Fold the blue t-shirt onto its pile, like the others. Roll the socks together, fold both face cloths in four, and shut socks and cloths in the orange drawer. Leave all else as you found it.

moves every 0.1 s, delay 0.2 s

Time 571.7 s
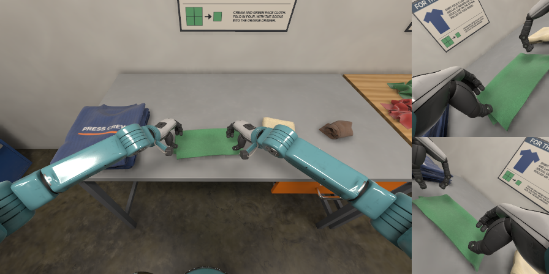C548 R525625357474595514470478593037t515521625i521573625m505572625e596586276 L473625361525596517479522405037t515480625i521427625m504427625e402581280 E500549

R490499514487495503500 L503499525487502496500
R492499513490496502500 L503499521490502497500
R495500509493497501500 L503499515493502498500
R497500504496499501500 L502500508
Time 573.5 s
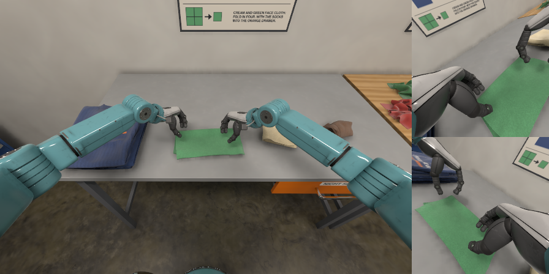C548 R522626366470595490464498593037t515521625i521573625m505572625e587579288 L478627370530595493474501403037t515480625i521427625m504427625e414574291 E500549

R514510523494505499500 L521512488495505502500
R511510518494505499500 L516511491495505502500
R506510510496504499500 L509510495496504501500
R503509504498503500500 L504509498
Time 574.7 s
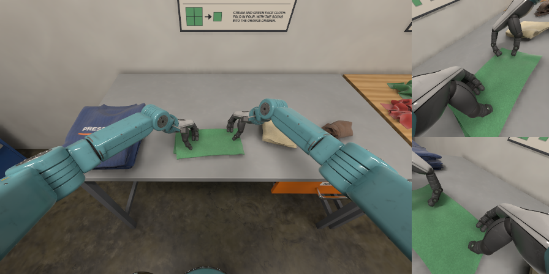C548 R528637376469594483473508596036t515521625i521573625m505571625e574576295 L487637364526595482466492406037t515480625i521427625m504428625e423577293 E500549

R503504495 L501501500
R505504490m499503501 L502501500500501500500
R507503486e522506491 L503501500
R507502484 L504501501499501500500m500500501e503496504
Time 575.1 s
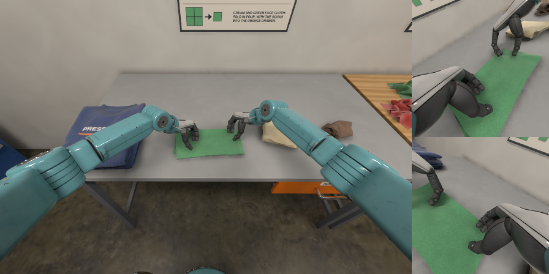C548 R529637375469594484473508596036t515521625i521573625m504571625e575576294 L487638364526595482466492406037t515480625i521427625m504428625e424577293 E500549

R507502482 L504501501499501500500e504496504
R507502481499501500500 L504500501500501500500m500499501
R506502479 L504500500500502500500m500498501
R506502478m500499501 L504501500
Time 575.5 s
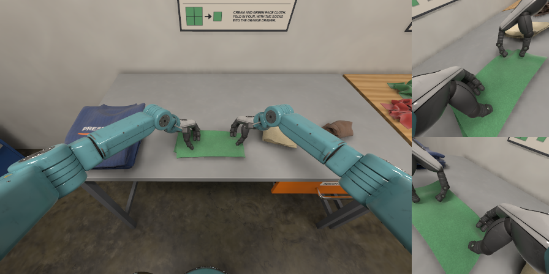C548 R532637368469594484473507596037t515521625i521573625m504574625e586579288 L489637364526595481464491407036t515479625i521427625m504429625e425576294 E500549

R505502477 L505501500500502500500m500497501
R504502476499501500500m501498500 L505501500
R502503475 L505501501500502500500
R500503475m500497499 L505501501m500497501
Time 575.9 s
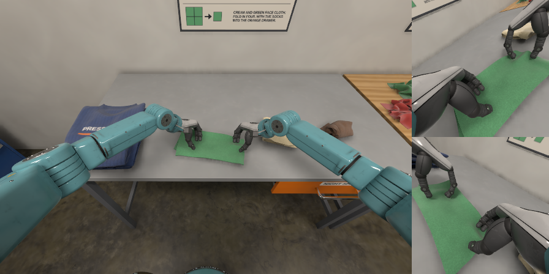C548 R534637359469594485474507596037t515521625i521573625m504574626e594581282 L491637364525595481461492408037t515479625i521427625m504429625e427575294 E500549

R498502475 L506501501500502500500
R497502475498501500500 L506501500
R496502475 L506501500499502500500m500497501
R495502477 L505501501
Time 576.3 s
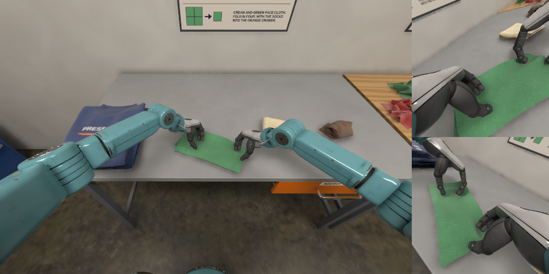C548 R533637350469594485475507597036t515521625i521573625m504572625e599583278 L493637365525595480459492409037t515479625i521427625m504428625e428575295 E500549

R497502485 L503501501500501500500
L501501500m500497501
hold
hold
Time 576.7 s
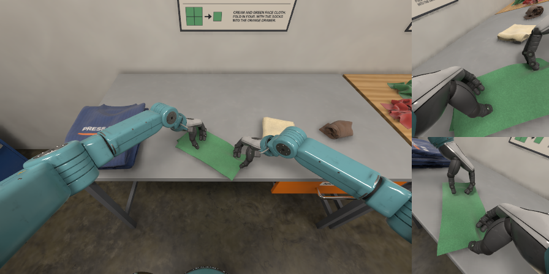C548 R532637343468594484476508597036t515521625i521573625m504572625e602584273 L494637365524595480458492410037t515479625i521427625m504428625e431575295 E500549

R498502494499501500500e502499499 L501501500500501500500
R496502490500502500500 L502501500500502500500
R494502487500503500500 L503501501500502500500
R493502485499503500500 L504501501499502500500m500497500
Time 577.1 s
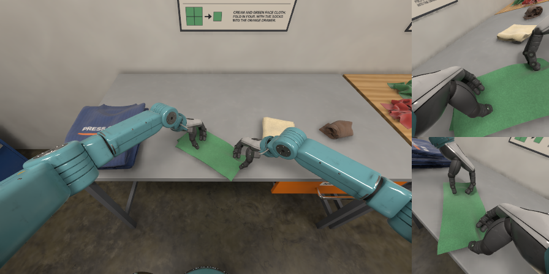C548 R531637341468594485477508597036t515521625i521573625m504572625e603584272 L494637365524595480457492410037t515479625i521427625m504427625e431575295 E500549

R492502484499503499500 L505501501499503500500
R491502484499503499500m501500500 L505501501500503500500
R489502483499503500500 L505500501500503500500
R487501484499504500500 L504500501500503500500m500498501
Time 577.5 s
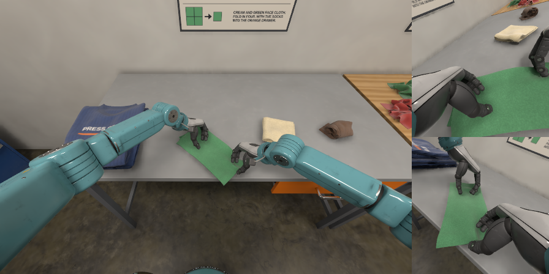C548 R528637335468594486482508598036t515521625i521573625m504572625e603587269 L496637365523595478453491412037t515479625i521427625m504427625e434574296 E500549

R485502484499504500500 L505500501500504500500
R484502485500504500500m499500501 L506501501500504500500
R483502485502504501500 L506501501500503500500
R483503486505504501500 L505501501500503500500
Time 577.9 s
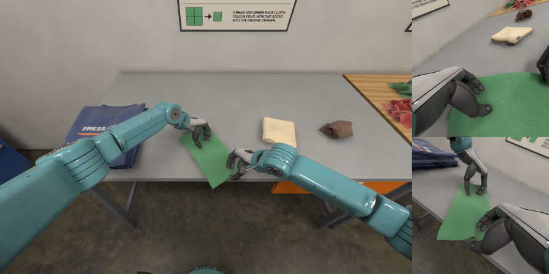C548 R523637330467594488486508599036t515521625i521573625m505572625e601589268 L498637365522595477449492414037t515479625i521427625m504427625e436574296 E500549

R482504487507504501500 L505501501499504500500m499499501
R482504488509504501500 L505501501499504500500
R482504490508504501500 L505501500500503500500
R483503492506503500500e487511492 L504501500500503500500
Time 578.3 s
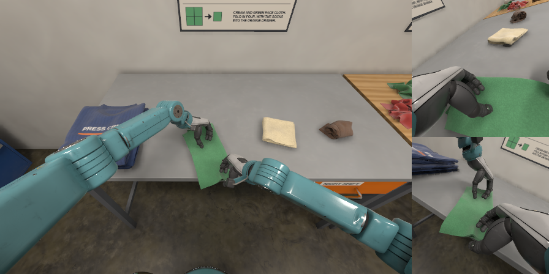C548 R515638325466594500493497600036t515521625i521573625m504572626e596597262 L500637366521595476444491417037t515479625i521427625m504428625e442572297 E500549

R484503494505503500500e487509495 L504501501500503500500m500497502
R485503496504503500500 L504501501500502500500
R487503497502503500500m500501500 L504501501500502500500
R488502497 L503501500m501497501
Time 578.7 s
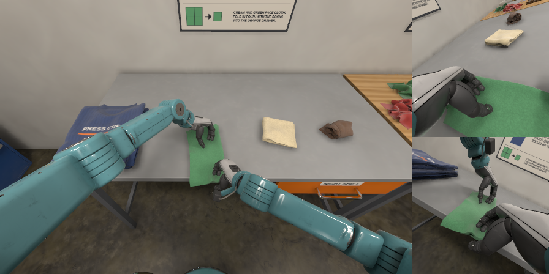C548 R509638323466593510498489599036t515521625i521573625m504572626e591601259 L502637366520595475441492420037t515479625i521427625m504429626e445571298 E500549

R493502499500501500500 L502501500500501500500m501496501
hold
hold
hold
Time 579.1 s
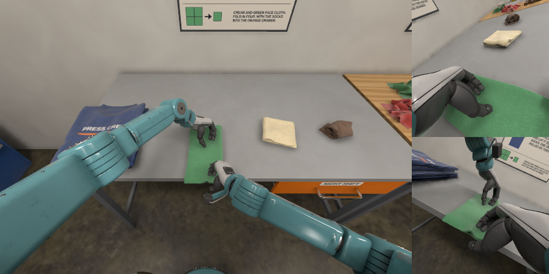C548 R506638322466593512500488599037t515521625i521573625m504572625e587603259 L503637366520595475440492420037t515479625i521427625m505428626e447571298 E500549

hold
R501500499500499500500 L498497500501499500500m499497500
R502500499501498500500 L496492498502498499500
R503499499503497500500 L492488495503497497500
R504498499504496500500 L489486492504497496500m500501500
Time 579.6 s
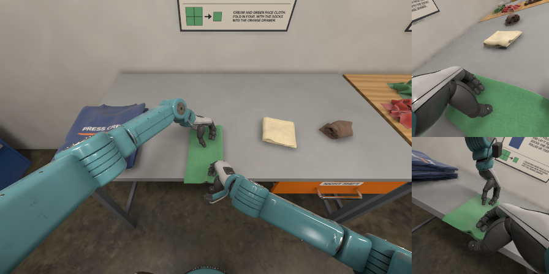C548 R506638322466593512499487599037t515521625i521573625m504573625e588602258 L502636366521595477441493420038t515479625i521427625m504425626e442572298 E500549

R504499499505496500500 L487488488506496496500m500502499
R503500499506497500500m500499500 L484490483508494495500
R503501499507497500500 L480492475509493494500m500502500
R503501499508497500500 L477493468510493494500e446512470
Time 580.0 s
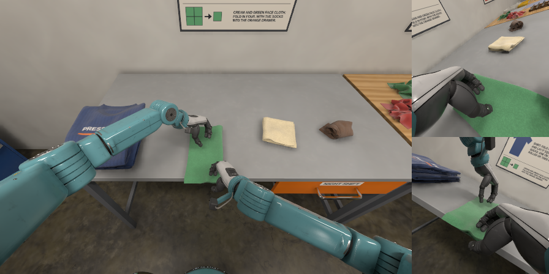C548 R507638322465592517494480598037t515521625i521573625m504573626e591602256 L496631361527595487447504416037t515479625i521427625m504427625e423576293 E500549

R503501499508497500500 L476494462510492494500
R503502498508497500500 L478496459510492493500
R502502499508497500500 L484498459510493494500
R502502499509497500500 L491501461511493494500
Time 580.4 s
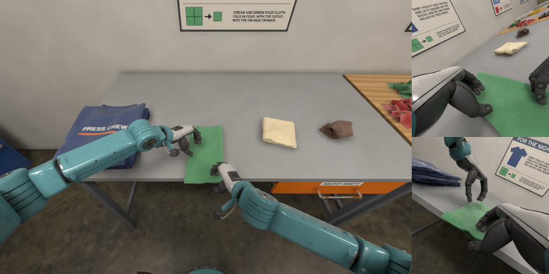C548 R508638322465590525490470595036t515521625i521573625m504572625e593602254 L488628349535594503456519412037t515479625i521427625m504428626e407581282 E500549

R503502499510497501500 L498506462512493495500
R504503499511496502500 L501510461512493495500
R504504499511495502500e505501487 L503514462512493496500
R503504499511495502500e503502486 L504517466513493496500
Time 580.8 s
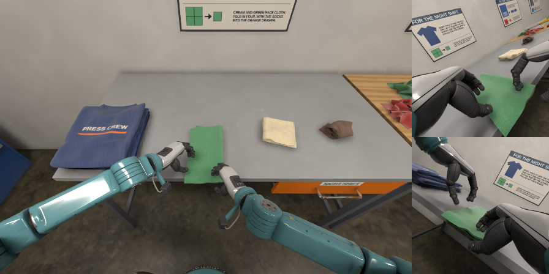C548 R509639322462586535486457589036t515521625i521573625m504572625e595602249 L485629333541588523467537413037t515479625i521427625m504428626e398592261 E500549

R502504499511496502500e498505482 L505518476513494496500
R502504499512497502500e493507478 L505519485513495496500
R502504500512498503500e486510474 L505520495513497496500
R501505501511499503500 L505520500513499497500
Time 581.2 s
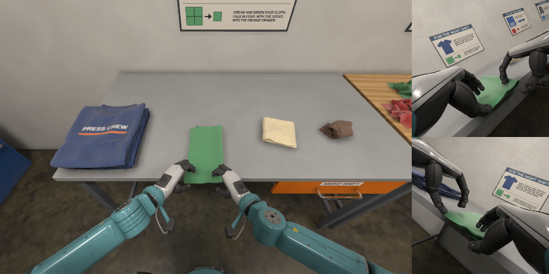C548 R511640322457577548481441578036t515521625i521573625m504572625e595604240 L487636321544578544479557420037t515479625i521427625m504428626e409606230 E500549

R501505502510500502500 L504516503512499498500
R500505502508500502500 L503511504509499498500
R500504501505500501500 L502506504505500499500
R500502501e498501500 L501503503503500499500
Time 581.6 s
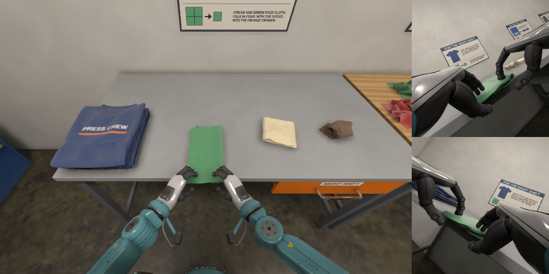C548 R511642323454568557483430569036t515521625i521573625m504572625e588608231 L489642322546568557483570431037t515479625i521427625m504428626e428611218 E500549

R499501501501500500500e498501500
L500500501
R500500501
hold
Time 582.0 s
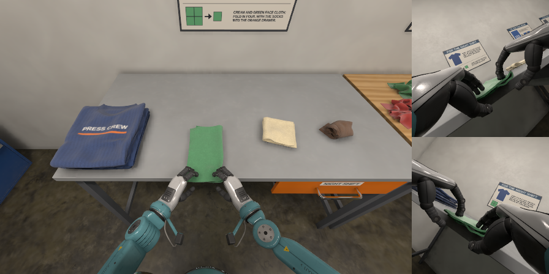C548 R511642323453566559483428567037t515521625i521573625m504572625e588608231 L489642323547566559483572433037t515479625i521427625m504428626e431611217 E500549

Lm500499499
hold
R500500502m500500499 L501500502
R500500506 L502500506
R500502507 L503501507m500500501
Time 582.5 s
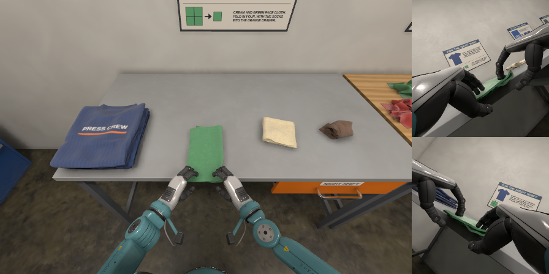C548 R511642323453566559483428567036t515521625i521573625m504572625e588608231 L489642323547566559483572433037t515479625i521427625m504427625e431612217 E500549

R500503505m500501500 L502503504
R500503500 L501504500
R500503496m500500501 L499503497m500501500
R500502496 L499501496
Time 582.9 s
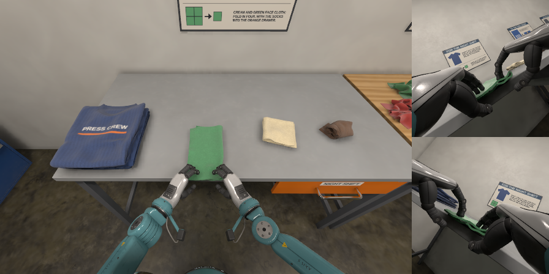C548 R511643325453566559483428567037t515521625i521573625m504573625e587608233 L490643325547566559483572433037t515479625i521427625m504427625e432612219 E500549

hold
Rm500497500
L500501500m501503499
Rm500496500
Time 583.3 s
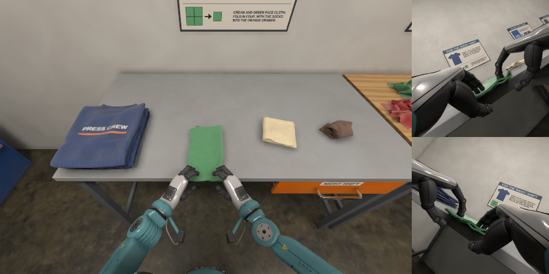C548 R511643324454566559483428567038t515521625i521573625m504575626e588608232 L490643324547566559483572433038t515479625i521427625m504426625e432612218 E500549

R500501498500500500500t500505500i500495500m500493499 L500501499t500494500i500504501m500506500
R500501496502500501500 L500501497502500500500i500504500
R499501496503500501500t500505500i500494500m500498499 L500500496503500499500t500494500i500505500
R499501497503500501500t500505500i500494500 L501500497503500499500t500494500i500506500m500500499
R499500499503500501500i500494500 L501499499504500499500t500495500i500505500
R500498501504500501500t499504500i500493500 L501498500504500499500t500495500i500506500
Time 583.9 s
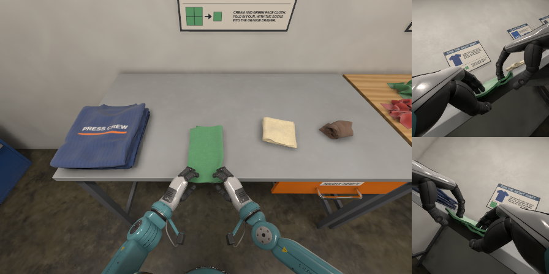C548 R511643323453563561484426565029t516526625i521568626m504573626e589608234 L490643323547564561484574435028t516473625i521432625m504429626e436612216 E500549

R500497501t499504500i500492499 L501497501t500495500i500506500
R499496501t500504500i500492499 L501496502t499495500i500506500
R499495501499500500500t500505500i500492499 L500495502499500500500t499495499i500507499
R499496501498500499500t500505500 L500495501498500500500t500494499i500507499
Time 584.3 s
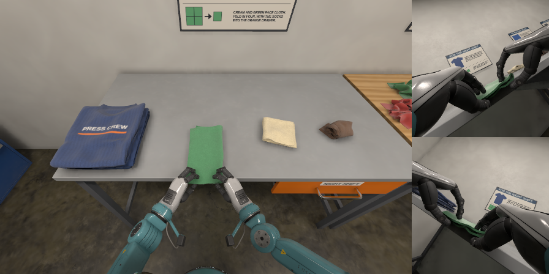C548 R511642323452560564485423562021t515531625i521561626m504572625e589607235 L490642323548561563484577438019t516467625i521438626m504428625e438612215 E500549

R499496501497500499500t500505500i500494500 L501496501498500500500i500507499
R500496501t500505500i500494500 L501497501498500501500t500496500i500506500
R500497501498500500500t500505499i500493499 L501497500498500501500t500496500i500506500
R499497501497500499500t500507499i499492498 L500497500497500501500t500495500i500508499
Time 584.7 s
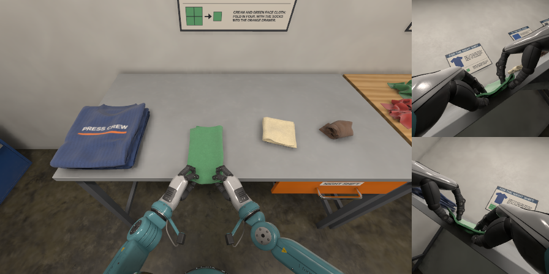C548 R510640324453563562484425564013t515536625i522555626m504572625e588608232 L490640324548562562484575436012t515463625i522443626m504428625e435612216 E500549

R499497500t500505499i499496499 L500497500t500493499i499509498
R500498499498500500500t501517494i498487495m500495499e494502491 L500498500498500500500t500491499i499505498
R501499499498500500500t503532485i497477489m500489497 L500499499498500500500t501482494i498514495m500505499
Rt505542477i496470484m500486495 Lt504468485i497523489m500510497
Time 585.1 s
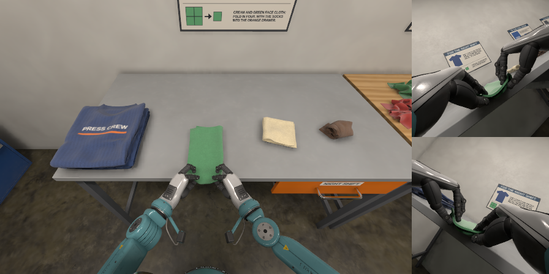C548 R510639324453565560483427566012t515536626i521553626m504572625e586609229 L490639324547565560483573434011t515463626i522446627m504428625e430611218 E500549

Lt506459476i496532484m500513496
Rm501495498 Li496532483
Ri495469484 Lt506460477i495532483m500506498
Lt506459477
